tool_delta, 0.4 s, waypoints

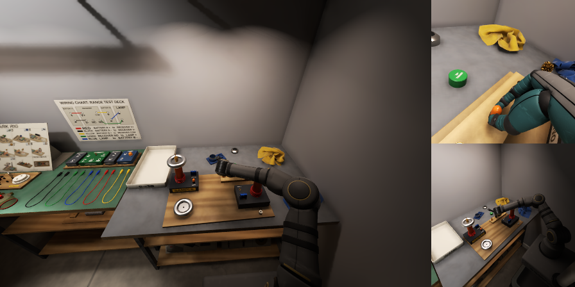R 109 615 586, -12 91 40, 96 0 29, 2, tips 12 28 104, 13 48 105, 5 37 59. Base. Head -3 34. Camera 1512, 0 56 83, 100 0 0

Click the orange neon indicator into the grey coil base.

R502501494500500500498t502512496i502488496m500500497 B500500500 E499500
